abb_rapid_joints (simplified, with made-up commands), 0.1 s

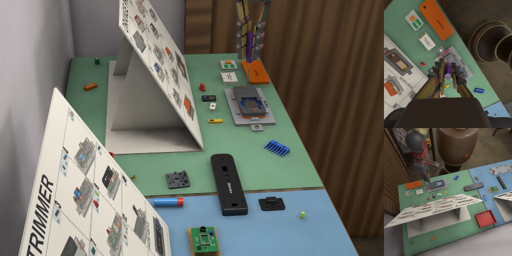R joints 55 16 32 95 0 37 82, 339 -443 919, -1 1 -100, -68 73 1, 14. Torso joints 243. Base. Camera 839 571 1418, -29 -80 -53, -94 33 2
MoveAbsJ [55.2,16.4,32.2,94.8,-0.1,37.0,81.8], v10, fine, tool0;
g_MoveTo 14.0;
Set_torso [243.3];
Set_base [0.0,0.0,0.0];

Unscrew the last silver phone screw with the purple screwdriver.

MoveAbsJ [55.3,16.2,32.5,94.9,0.1,36.3,106.3], v20, fine, tool0;
g_MoveTo 5.1;
